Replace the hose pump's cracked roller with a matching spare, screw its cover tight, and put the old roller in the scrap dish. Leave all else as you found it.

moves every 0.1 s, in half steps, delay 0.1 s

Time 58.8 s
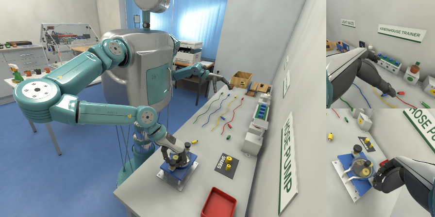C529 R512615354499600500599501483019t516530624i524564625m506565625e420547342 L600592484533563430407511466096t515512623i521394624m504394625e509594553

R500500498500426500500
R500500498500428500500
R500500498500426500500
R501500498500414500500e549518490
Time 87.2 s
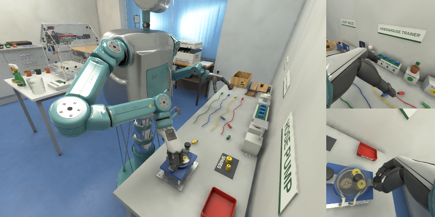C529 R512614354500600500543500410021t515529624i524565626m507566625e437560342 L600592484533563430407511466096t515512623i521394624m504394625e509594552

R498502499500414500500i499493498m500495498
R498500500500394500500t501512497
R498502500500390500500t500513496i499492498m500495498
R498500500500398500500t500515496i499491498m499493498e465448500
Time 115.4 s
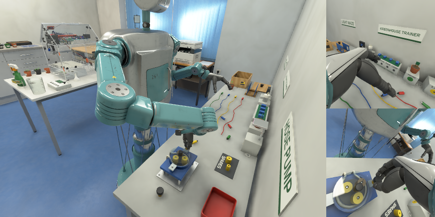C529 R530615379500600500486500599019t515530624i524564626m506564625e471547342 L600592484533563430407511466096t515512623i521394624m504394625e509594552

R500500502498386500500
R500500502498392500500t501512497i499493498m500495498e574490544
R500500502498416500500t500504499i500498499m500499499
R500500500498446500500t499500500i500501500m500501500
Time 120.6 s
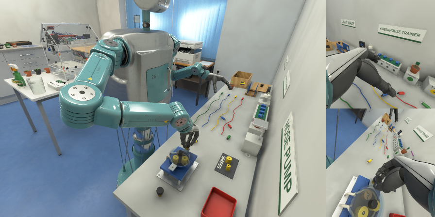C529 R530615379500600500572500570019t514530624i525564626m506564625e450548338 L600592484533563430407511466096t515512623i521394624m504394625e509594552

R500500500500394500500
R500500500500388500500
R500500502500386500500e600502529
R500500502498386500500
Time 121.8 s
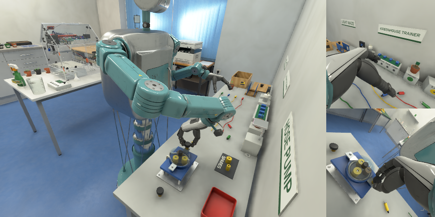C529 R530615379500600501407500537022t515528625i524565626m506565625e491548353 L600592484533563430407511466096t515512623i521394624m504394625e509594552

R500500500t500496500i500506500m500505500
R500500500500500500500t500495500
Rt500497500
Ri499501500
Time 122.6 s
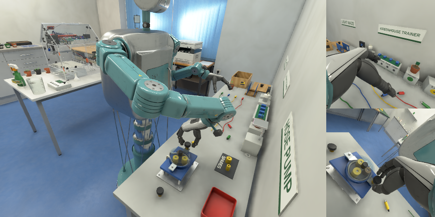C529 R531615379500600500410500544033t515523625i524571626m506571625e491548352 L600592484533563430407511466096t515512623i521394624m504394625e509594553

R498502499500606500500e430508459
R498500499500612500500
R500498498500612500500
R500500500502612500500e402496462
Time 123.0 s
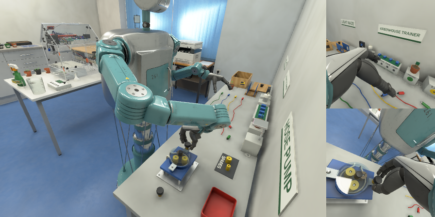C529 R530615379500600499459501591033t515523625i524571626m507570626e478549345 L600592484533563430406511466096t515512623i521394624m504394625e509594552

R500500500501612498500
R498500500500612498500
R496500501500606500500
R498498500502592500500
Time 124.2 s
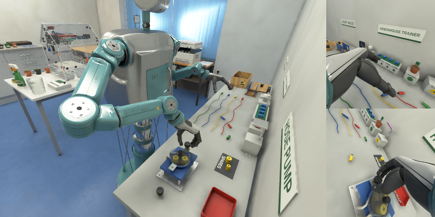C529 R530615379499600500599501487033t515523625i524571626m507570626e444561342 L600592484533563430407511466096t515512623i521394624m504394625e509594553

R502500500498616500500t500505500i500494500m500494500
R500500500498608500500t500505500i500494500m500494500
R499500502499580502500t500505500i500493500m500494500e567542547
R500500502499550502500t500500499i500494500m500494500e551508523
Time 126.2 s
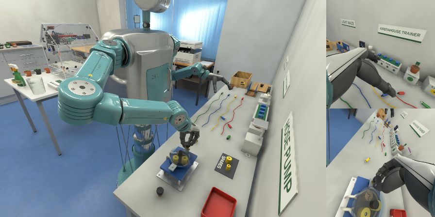C529 R530615379500600499578500562019t516530624i523564625m506563625e450544337 L600592484533563430407511466096t515512623i521394624m504394625e509594552

R500500500500406500500t499514496
R500500500500392502500e582512517
R500500500500386502500
R500500500499386502500
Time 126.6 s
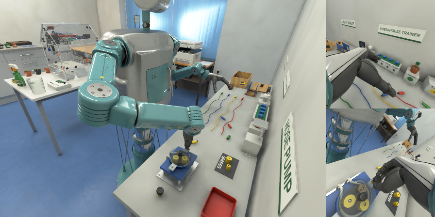C529 R530615379501600500524500597019t516530624i523564625m506563625e462547339 L600592484533563430407511466096t515512623i521394624m504394625e509594552

R500500500498386500500e598500538
R500500500498386500500
R500500500500388500500
R500500500500394500500t500510498i499493499m500494498e568490541
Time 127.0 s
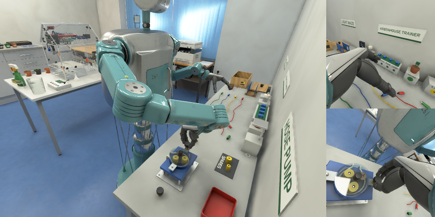C529 R530615379500600500446500584019t515529624i523564625m506563625e481547346 L600592484533563430407511466096t515512623i521394624m504394625e509594552

R500500500498420500500t500503499i500498499m500498499
R500500498498450500500t500499500i500501500m500501500
R500500498500476500500i500502500m500502500
Rt500499500i500502500m500502500
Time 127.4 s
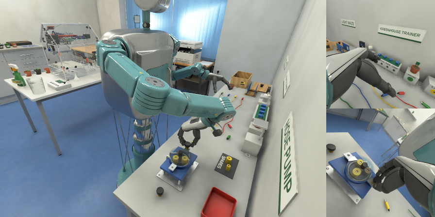C529 R530614379500600500408500540021t515528624i524565625m506564626e492546353 L600592484533563430407511466096t515512623i521394624m504394625e509594552

Rt500498500i500503500m500502500
Rt500495500i500504500m500506500
Ri500504500m500506500
Rt500497500m500504500
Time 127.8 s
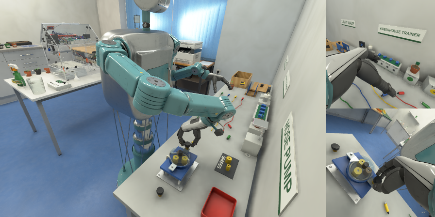C529 R530614379500600500407500536027t515526624i524568626m506568626e492546353 L600592484533563430407511466096t515512623i521394624m504394625e509594552

Rm500501500
R500500502500512500500
R500502502500528500500
R500502500500558500500
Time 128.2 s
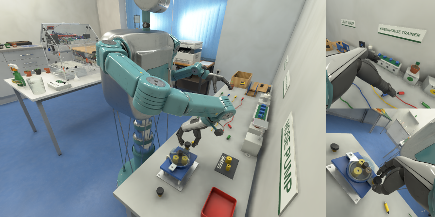C529 R530614379500600500408500539033t515523624i524571626m506572626e492546353 L600592484533563430407511466096t515512623i521394624m504394625e509594552

R500500498500588500500e449504467
R500500498500606500500
R500500498500612500500
R498500499500612500500e407500457
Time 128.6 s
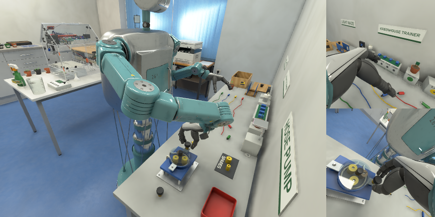C529 R531615379500600500443500582033t515523624i524571626m506572626e482547347 L600592484533563430406511466096t515512623i521394624m504394625e509594552

R498500499502612500500
R500500500501614498500
R500500500500614498500e407482475
R498498500500602500500
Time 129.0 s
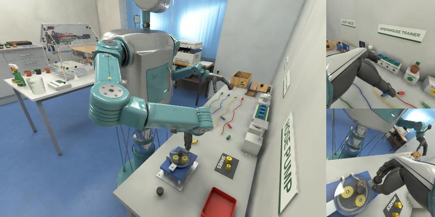C529 R530615379500600499521501598033t515523624i524571626m506572626e463547339 L600592484533563430406511466096t515512623i521394624m504394625e509594553

R498498500502588500500
R499500502501580498500
R499500504502578500500e459516502
R499498504502578500500e461544509
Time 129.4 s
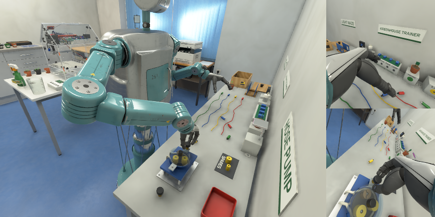C529 R530615379500600499577501563033t515523624i524571626m506571626e450543337 L600592484533563430406511466096t515512623i521394624m504394625e509594553

R498500500500580500500e467564516
R500502498498588500500
R501500498500600498500e508566523
R504498499500610498500
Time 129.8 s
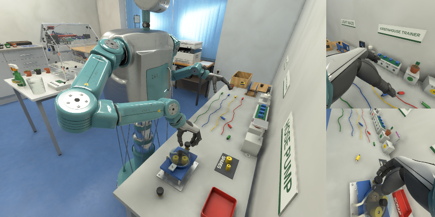C529 R529615379498600500599502511033t515523624i524571626m506571626e444554339 L600592484533563430406511466096t515512623i521394624m504394625e509594552

R504498499500614498500t501501500i500498500m500497500
R502500500498614499500t501505500i500495500m500494500
R500500502498612500500i500495500e592568556
R500500502499590502500t500504500i500494500m500494500
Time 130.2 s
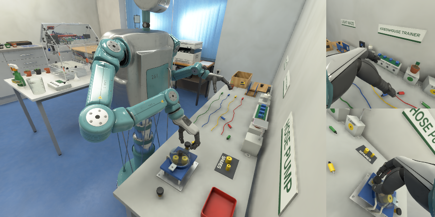C529 R530615379501600501577500436030t515524624i524569626m506569626e454569347 L600592484533563430407511466096t515512623i521394624m504394625e509594552

R500500502499560502500t500503501i500494500m500494500
R500502502499530502500t500503500i500497499m500494499
Rm500497498
R499502502498488500500t501509497i499496498m500495497
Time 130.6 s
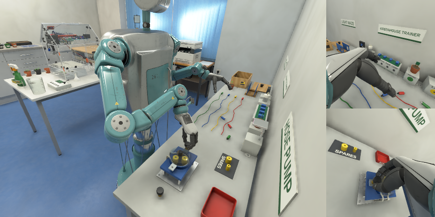C529 R530614379501600500539500408021t515527625i524564626m507564626e466577355 L600592484533563430407511466096t515512623i521394624m504394625e509594552

R498502500500470500500t502515495i499492498m499493496
R500500500500440500500m499492497
R500500500500408502500i499491498m500492497e431442447
R500500500500390500500t500514496
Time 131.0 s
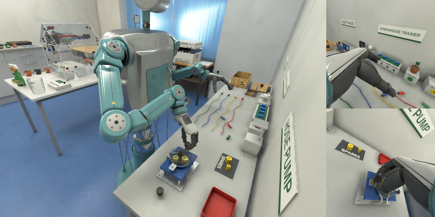C529 R530615379500600500557500418019t516529624i524564625m506563625e461574351 L600592484533563430406511466096t515512623i521394624m504394625e509594552

R500500500502388500500
R498500500502386500500
R499502502500386502500e464426470
R499500502502398500500e496422474
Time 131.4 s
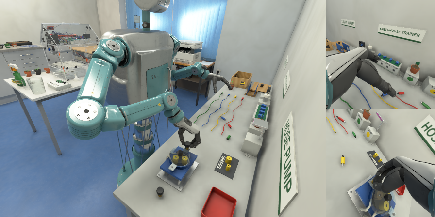C529 R530615379500600500599500484019t516529624i525564625m507563625e446560341 L600592484533563430406511466096t515512623i521394624m504394625e509594552

R498500500502414500500e520424479
R498500500502424500500e532440486
R500500498500426502500
R500500498500426502500
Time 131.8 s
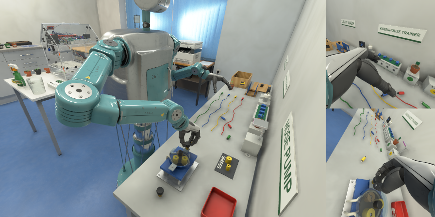C529 R530615379500600500588500548019t515529624i525564625m507564625e447545337 L600592484533563430407511466096t515512623i521394624m504394625e509594552

R500500498500424500500
R500500500500412500500
R500500500498396500500
R500500500500388500500e592510523
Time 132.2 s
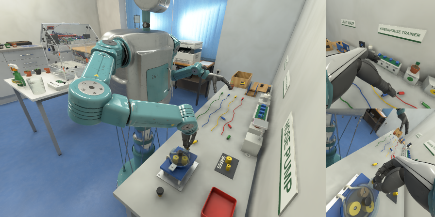C529 R530614379500600500549500587019t515529624i525564625m507564625e456545338 L600592484533563430407511466096t515512623i521394624m504394625e509594552

R500500500500386500500
R500500500498386500500
R500498500498386500500e594498541
R500498500498386500500
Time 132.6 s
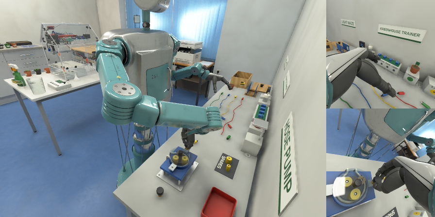C529 R530614379500600500470500595019t515529624i525564625m507564625e475547343 L600592484533563430407511466096t515512623i521394624m504394625e509594552

R500498500498388500500
R500496502500412500500t502514496i498491497e554490534
R500496500500442500500
R500498498498470500500
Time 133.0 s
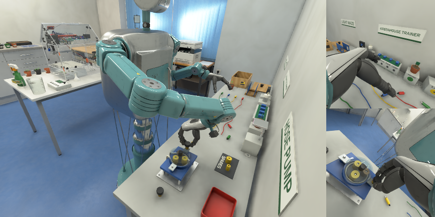C529 R530614379500600501413500549019t515529624i525564625m507563625e490546351 L600592484533563430407511466096t515512623i521394624m504394625e509594552

hold
R500500502500498500500
hold
hold
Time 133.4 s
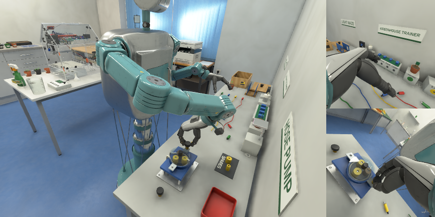C529 R530614379500600500407500536019t516529624i524563625m507563625e492545353 L600592484533563430407511466096t515512623i521394624m504394625e509594552

hold
R500486500500518500500
R500472502500540500500
R502476508500558500500
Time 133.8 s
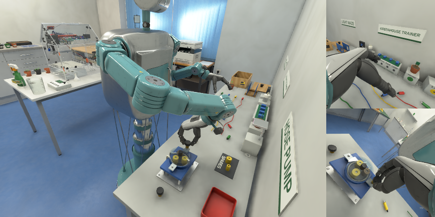C529 R531612379500600500410500544019t516529624i524563625m507563625e492545352 L600592484533563430407511466096t515512623i521394624m504394625e509594552

R505490519500570500500e468498477
R508514531500578500500e466510479
R509532539500580500500e463520482
R510544543502578500500e461528485
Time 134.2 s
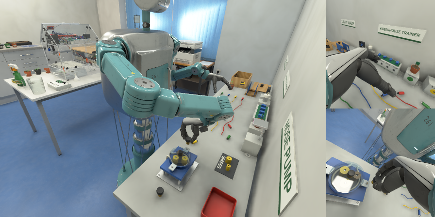C529 R532612384500600499443500582019t516529624i524563625m507563625e485545348 L600592484533563430407511466096t515512623i521394624m504394625e509594552

R511546545502578500500e459526485
R511548545500578500500
R511546545500580498500
R508548539500580498500
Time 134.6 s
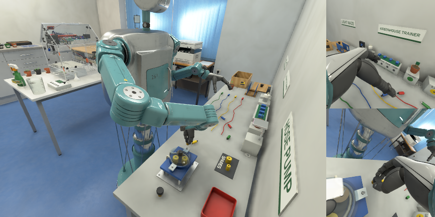C529 R534621393499600499496500600019t516529624i524563625m507563625e477550345 L600592484533563430407511466096t515512623i521394624m504394625e509594553

R506548534501576498500e469514491
R503544522501564498500
R502538510501548498500
R500530502500530500500
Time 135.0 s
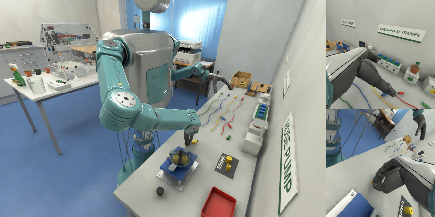C529 R535630399500600500545500589019t516529624i524563625m507563625e471554343 L600592484533563430407511466096t515512623i521394624m504394625e509594553

R498522500500518500500t501511497i499494498m499495498
R500512500t500504499i499498499m500498499
Rt500499500i500501500m500501500
R500502498500500500500t500499500i500501500
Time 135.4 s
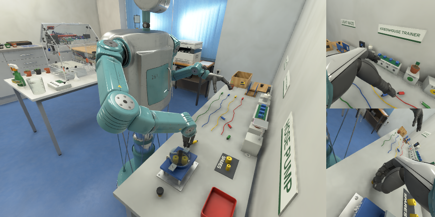C529 R535634399500600500555500583020t516528624i524564625m506564625e469556344 L600592484533563430407511466096t515512623i521394624m504394625e509594553

Rt500498500i500502500m500502500
Rt500498500i500502500m500502500
Rt500494500i500506500m500507500
Ri500506500m500507500
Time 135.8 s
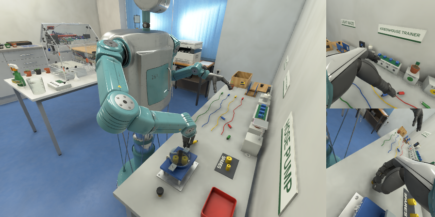C529 R535635399500600500555500583025t515526624i524566625m507566625e469556344 L600592484533563430407511466096t515512623i521394624m504394625e509594553

Rt500497500
hold
R500488500
R500470500
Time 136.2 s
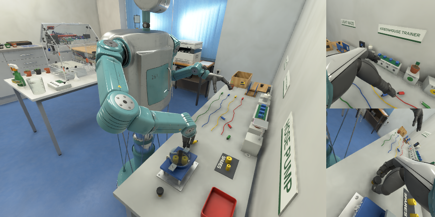C529 R535634399500600500555500583035t515522624i524572625m507572625e469556344 L600592484533563430407511466096t515512623i521394624m504394625e509594553

R497450497500500498500
R495436489497500497500m500499500
R486428468494498491500t500501500i499500500e461452477
R475430448490498484500t500505499i499497499m500497499e438450474
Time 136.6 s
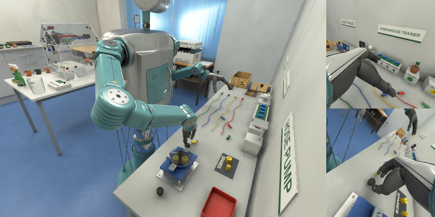C529 R535623397502600499555500583035t515522624i524572625m507572625e467551341 L600592484533563430407511466096t515512623i521394624m504394625e509594553

R465442432488498478500t500502500i500497500m500497500
R458458422486496477500t500502500i500499500m500499500
R459474415484496475500t500507499i500497500m500497499
R458486413484496475500t500499500i500501500m499500500
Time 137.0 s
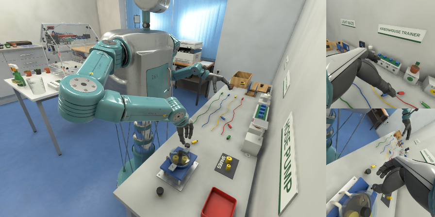C529 R528612382518598490553499585030t516525624i524570625m507570625e450542337 L600592484533563429406511466096t515512623i521394624m504394625e509594553

R463492425484496477500t500504500i500497500m500497500
R471494439487498482500t500497501i500501500m500501501
R483498463493498489500t500504500i500498500m500498500
R492500483t500498500i500500501m500501500
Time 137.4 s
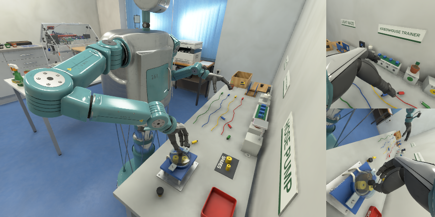C529 R521610367533592481552500586026t516527624i524568625m506568625e432540338 L600592484533563430406511466096t515512623i521394624m504394625e509594553

hold
hold
R500502502i500500499
R500510502
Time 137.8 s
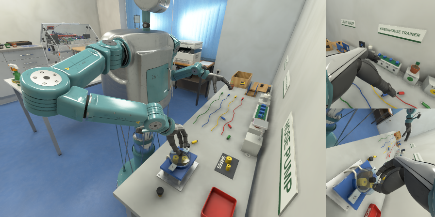C529 R521610366534592480551500586028t515526624i524568626m506569625e430539338 L600592484533563430407511466096t515512623i521394624m504394625e509594553

R502518501t500501500i500495499m500498500
R502522500t500503500i500496500m500495500
R500520500
R500512502t500503500i500496500m500495500
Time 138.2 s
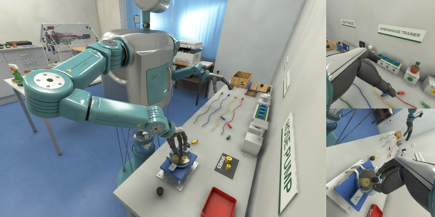C529 R521614367533592480551500586023t516527624i524564625m506566625e431540338 L600592484533563430407511466096t515512623i521394624m504394625e509594553

Rt500503500i500496500m500495500
Ri500496500m500495500
R500500500498500500500t499503500i500496500m500495500
Rt499503500i500496500m500495500
